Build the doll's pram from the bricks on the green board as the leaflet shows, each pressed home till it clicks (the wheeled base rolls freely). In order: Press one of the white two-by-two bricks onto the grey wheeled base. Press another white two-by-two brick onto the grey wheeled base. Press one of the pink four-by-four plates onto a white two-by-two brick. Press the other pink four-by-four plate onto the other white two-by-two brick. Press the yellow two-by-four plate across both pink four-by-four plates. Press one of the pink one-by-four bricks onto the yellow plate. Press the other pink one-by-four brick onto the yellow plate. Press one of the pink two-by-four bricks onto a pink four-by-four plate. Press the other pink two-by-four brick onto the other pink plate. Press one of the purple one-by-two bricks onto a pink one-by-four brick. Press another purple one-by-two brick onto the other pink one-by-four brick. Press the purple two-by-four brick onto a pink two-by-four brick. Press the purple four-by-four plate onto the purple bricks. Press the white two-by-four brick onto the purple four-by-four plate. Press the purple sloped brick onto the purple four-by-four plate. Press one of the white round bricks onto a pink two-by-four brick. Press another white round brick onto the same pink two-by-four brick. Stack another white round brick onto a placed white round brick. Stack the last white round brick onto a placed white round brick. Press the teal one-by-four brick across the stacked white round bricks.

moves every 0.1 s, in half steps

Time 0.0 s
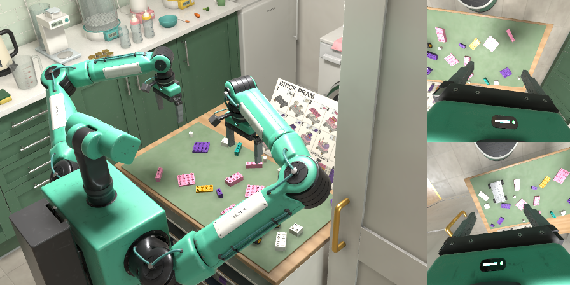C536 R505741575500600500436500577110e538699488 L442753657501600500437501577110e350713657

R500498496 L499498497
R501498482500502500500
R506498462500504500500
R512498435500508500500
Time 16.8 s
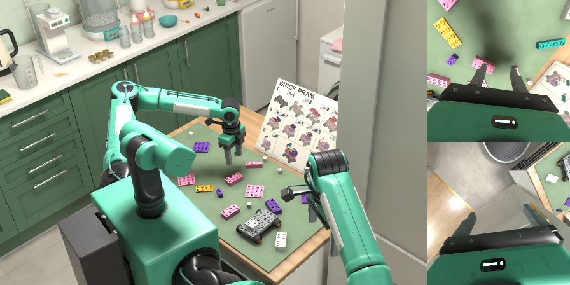C536 R550741485500600500471500596110e561718399 L495807659501600500558500581054e403733655

L482502609501494498500e497504501
L482502609503494499500e508506502
L480504608503494499500e514508503
L481504606502494501500e521508503
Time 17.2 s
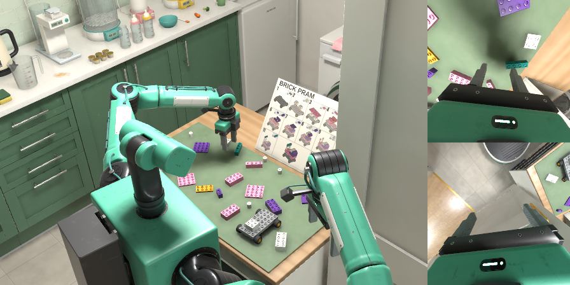C536 R550741486500600500471500596110e561717398 L491808683502600500554499584054e403735655

L485504600503494499500e528508504
L488510585503494499500e532510504
L491520560e532510504
L496530532
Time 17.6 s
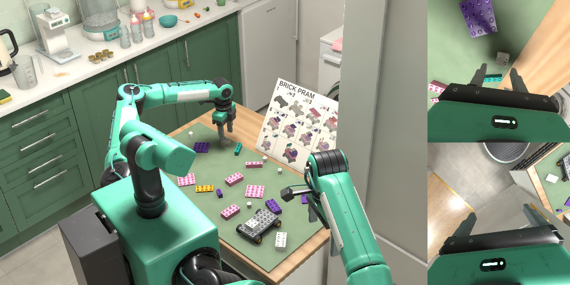C536 R550741486500600500471500596110e561718399 L488811702502600500551499586054e408737656

L498524512
L499516502
hold
L499500497
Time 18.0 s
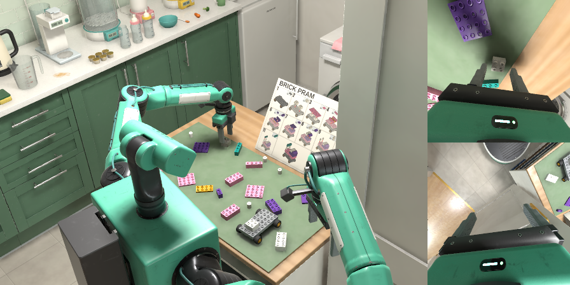C536 R550741486500600500471500596110e561718399 L488815704502600500551499586054e410738656

hold
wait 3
L500498496
hold
L500496496
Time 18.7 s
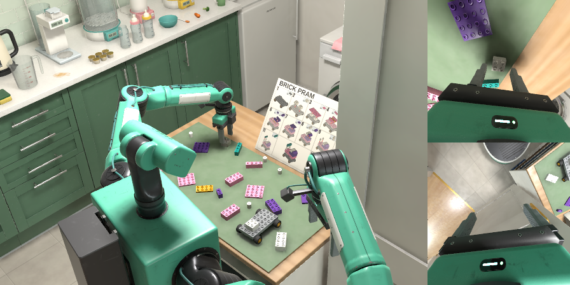C536 R550741486500600500471500596110e561718399 L488816704502600501551499586054e410738656

hold
hold
L496510500499498502500
L495520501
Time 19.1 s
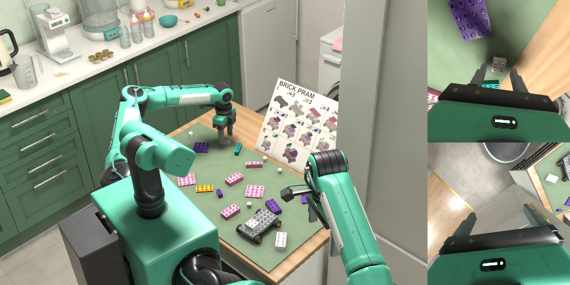C536 R550741485500600500471500596110e561718399 L488817704501600500550499586054e410739656

L496522500
L498516499
L499510497
L499506497500498500460
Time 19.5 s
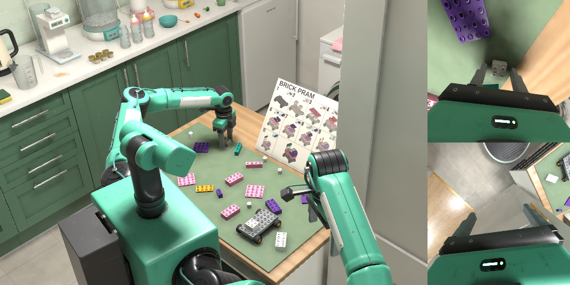C536 R550741486500600500471500596110e561718399 L487821704501600500550500587052e411740656

L499502497500498500460
L498500499500500500460
L498498499500502500490
L499498497500500500490
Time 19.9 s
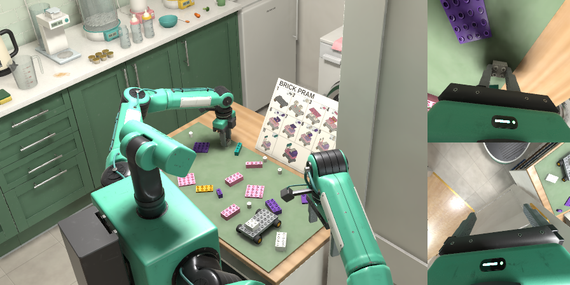C536 R550741486500600500471500596110e561718399 L487821704501600500550500587030e411741657

L499500497500500500490
hold
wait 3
L499478493
L502458485
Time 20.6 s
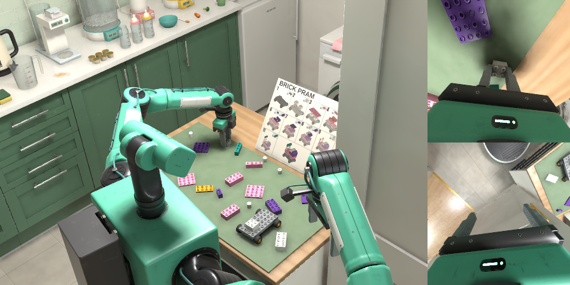C536 R550741486500600500471500596110e561718399 L488820703501600500550500587030e410740656

L510450458500502500500e490476497
L518458428500504500500e486478497
L526472406500506500500e490482497
L528484394498506499500e497486498
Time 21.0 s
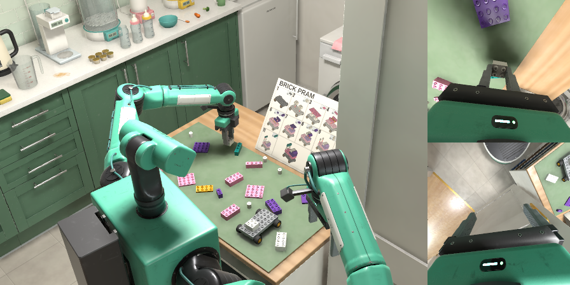C536 R550741485500600500471500596110e561717398 L491812690501600500552499585030e407736656

L528490390498506499500e503492499
L528492390498506499500e512492500
L528492390500508500500e519488499
L528492390500508500500e528488500
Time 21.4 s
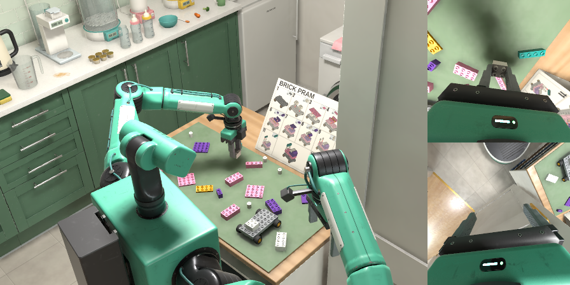C536 R550741486500600500471500596110e561718399 L498810666501600500556499583030e407733655

L528492390498506499500e531484499
L528492390497506501500
L528492390497508501500
L530492391500508500500
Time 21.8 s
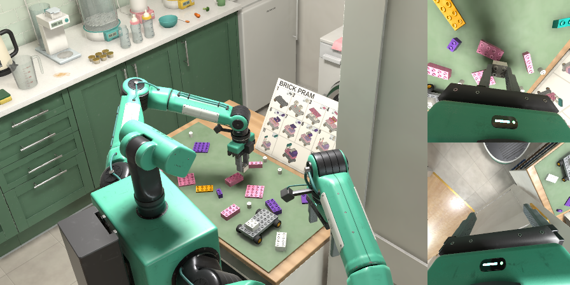C536 R550741485500600500471500596110e561717399 L505808642501600500561500579030e415730655

L530492391500506500500e559482494
L528492390498506499500e565478491
L527492391498506499500e569482488
L527494391500508500500e575484485
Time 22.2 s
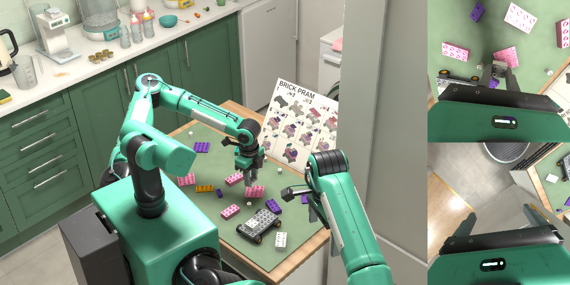C536 R550741485500600500471500596110e561717399 L511807619502600500564499577030e428726653

L527494391500508500500e581484479
L529492392498506499500e584484474
L527492400498506499500e577486475
L521498411498506499500e573492473
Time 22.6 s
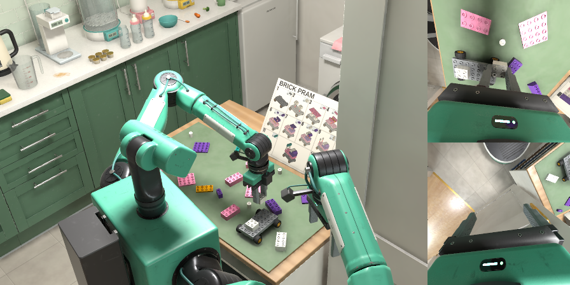C536 R550741485500600500471500596110e561717399 L518806595501600500568499573030e446722648

L514508434
L509518457500502500500
L503520479
L499514493
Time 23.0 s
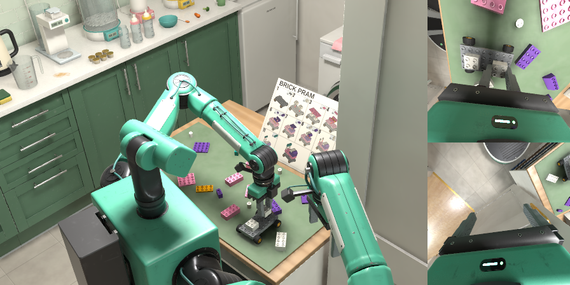C536 R550741485500600500471500596110e561717398 L521809584501600500570499572030e456723644

L498506499
hold
hold
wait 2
L496500502
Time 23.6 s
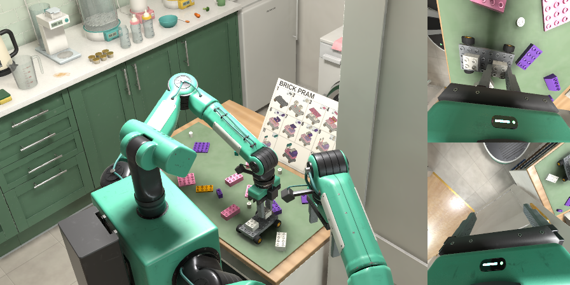C536 R550741485500600500471500596110e561717398 L521810584501600500570499572030e456723644

hold
L496500502
hold
hold
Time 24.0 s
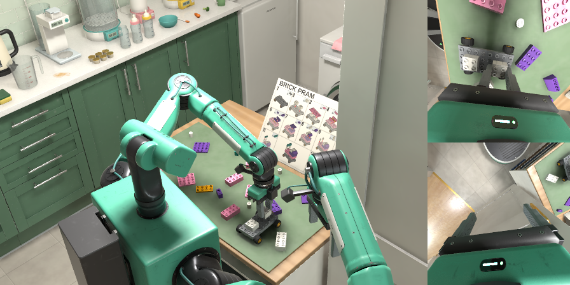C536 R550741485500600500471500596110e561717398 L521810585501600500570499572030e456723644

hold
L498502499500502500500
L497506498
L497506498500502500500
L498506499
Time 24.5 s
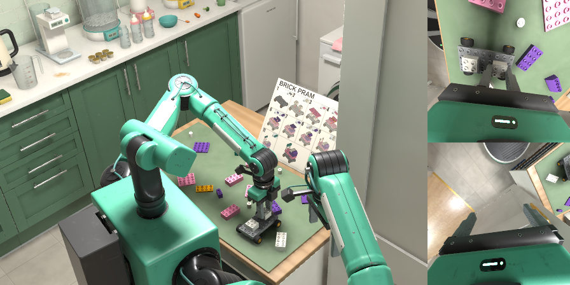C536 R550741485500600500471500596110e561717398 L521812585501600500571499571030e456724644

L498506499
L497506501
L497508501
L497512501
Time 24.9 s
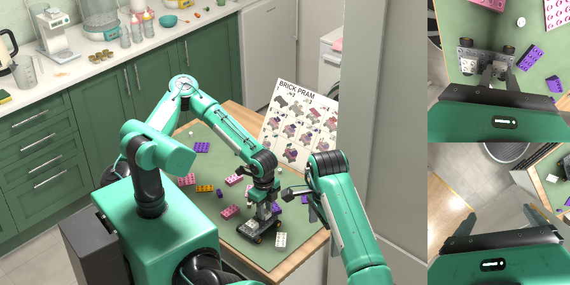C536 R550741485500600500471500596110e561717398 L521812584501600500571499571030e457725644

L497514501
L497516501499500502500
hold
hold
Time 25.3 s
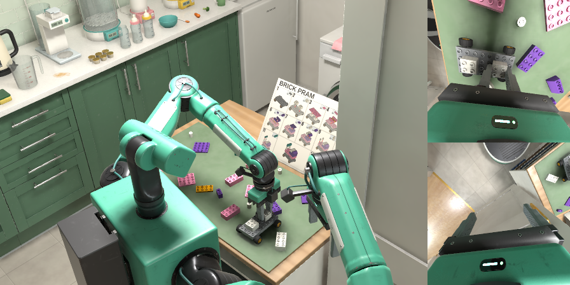C536 R550741485500600500471500596110e561717399 L521813585501600500571499571030e457725644

hold
L497506501
L497500501500500500510
hold
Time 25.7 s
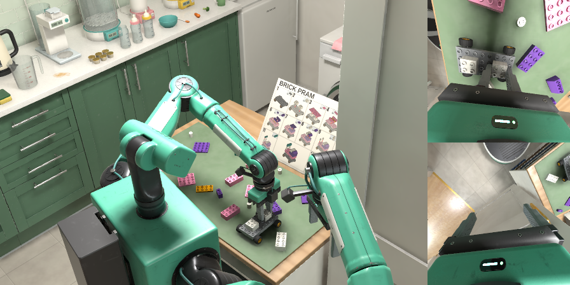C536 R550741485500600500471500596110e561717399 L521813585501600500571499571040e457725644

L497498498
L497496498
L497492501
L497478501e494486499
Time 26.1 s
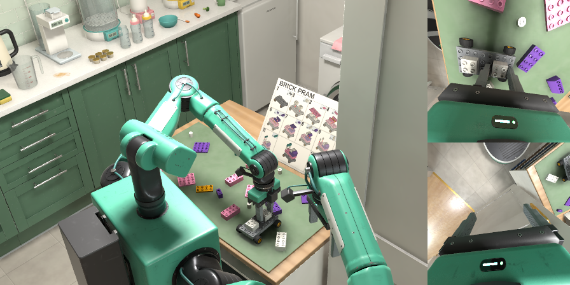C536 R550741485500600500471500596110e561717398 L521813584501600500571499571040e457725644

L496462507500498500500e487478499
L492456530500488500500e467480509
L490462559500476500540e447488520
L483482582498466499540e439502523
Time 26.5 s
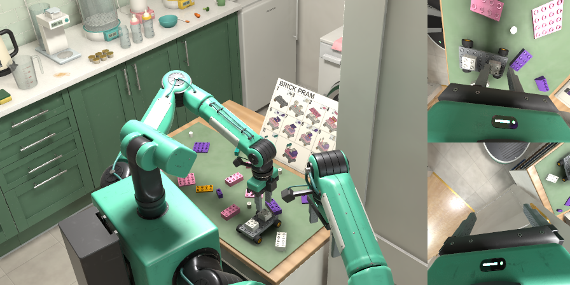C536 R550741485500600500471500596110e561717398 L520805591501600500564500577044e449721646

L481502598500462500540e435510525
L481514602500460500520e439516523
L480520599500460500500
L483522591500462500500
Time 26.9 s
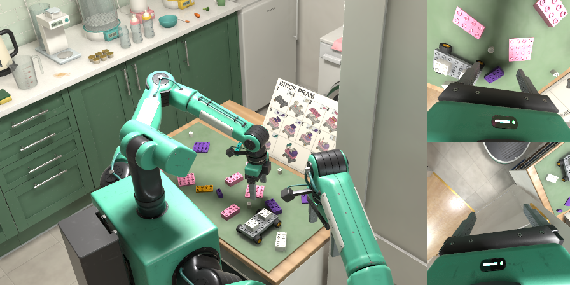C536 R550741485500600500471500596110e561717398 L516807613502600499539500592086e435724651

L483524578502468501500
L490526554502478501500
L494528531501486498500
L496524516501492498500e502508501
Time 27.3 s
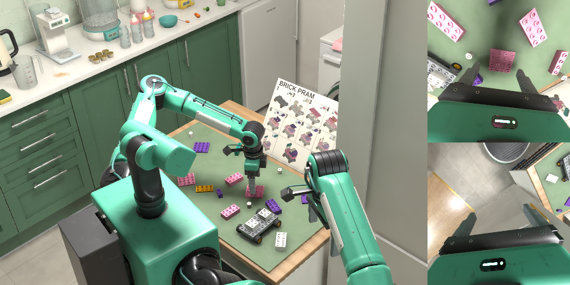C536 R550741485500600500471500596110e561717398 L514813626502600499521500598086e429729654

L497516505
hold
L498500499
hold
hold
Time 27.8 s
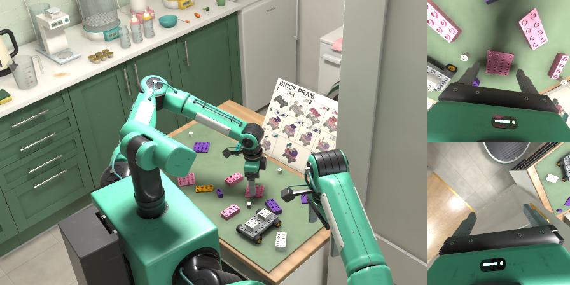C536 R550741485500600500471500596110e561717399 L514815626502600500520500598086e429729654

hold
hold
hold
L499498497
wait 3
L497514501
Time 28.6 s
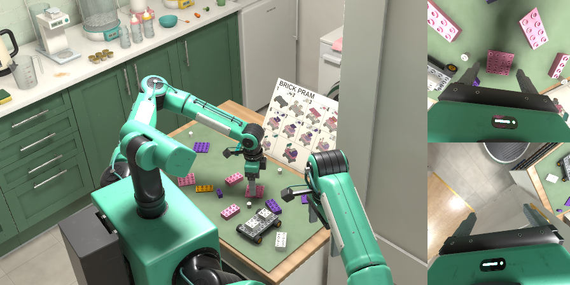C536 R550741485500600500471500596110e561717399 L514815626502600500520500598086e430729653

L497526501502498501500
L497528501
L497522498500500500500
L497514498
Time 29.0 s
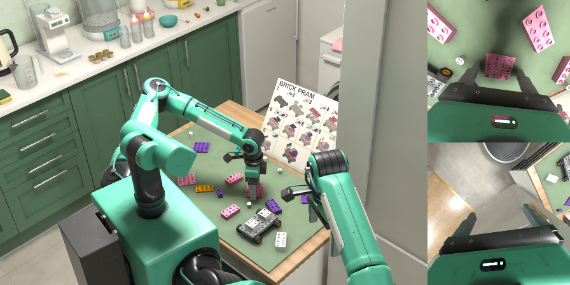C536 R550741485500600500471500596110e561717399 L514821626501600500519499598086e431731654

L498508499500500500460
L498504499500500500460
L498502499500500500460
hold
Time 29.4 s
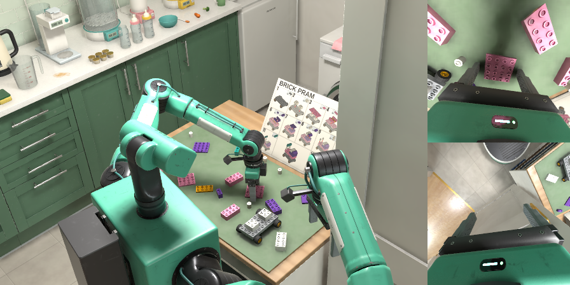C536 R550741485500600500471500596110e561717399 L514822626501600500519500598086e432732654

hold
L498498499500500500460
L498498499500500500490
L498498499500500500490
L498498499500500500490
L498500499
L498502499
hold
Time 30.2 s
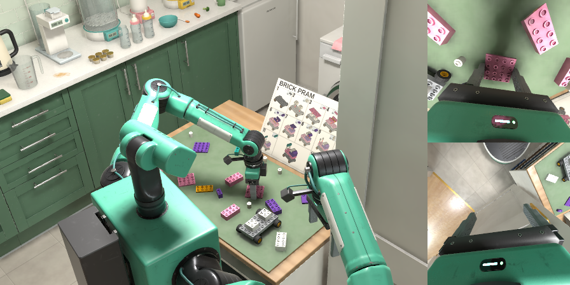C536 R550741485500600500471500596110e561717399 L514823626501600500519500598062e432732654

hold
L498480496
L497460489501502498500e498480496
L495448468500510500500e501470494
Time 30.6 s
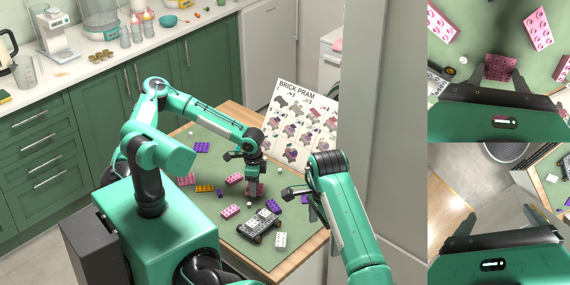C536 R550741486500600500471500596110e561717399 L514817625502600500521499598062e431730654

L494448441500518500500
L493452420500526500500
L491460410500530500500
L490466405500530500500e538474485
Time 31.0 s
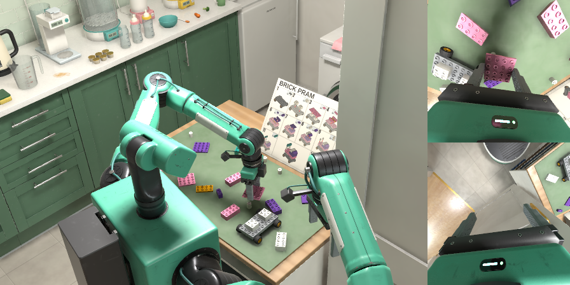C536 R550741485500600500471500596110e561718399 L512808607502600500539499592062e434725652

L491468403499530502500e544474484
L490476400499532502500e553478480
L490484400498532499500e558482475
L491490407498530499500
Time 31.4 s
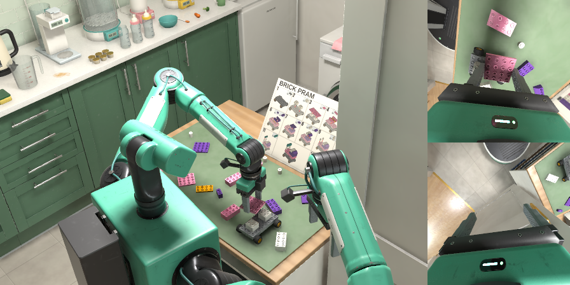C536 R550741485500600500471500596110e561717399 L511803585502600500560499580062e445719647

L491494419498526499500
L493506439500520500500
L495516460500512500500
L496518479499506502500
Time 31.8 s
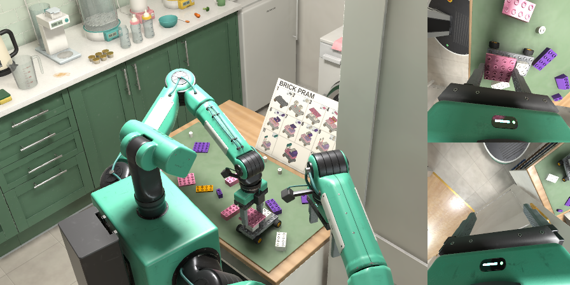C536 R550741485500600500471500596110e561717399 L510805573501600500570499572062e455718643

L495514493
L497508498
hold
L497498501
hold
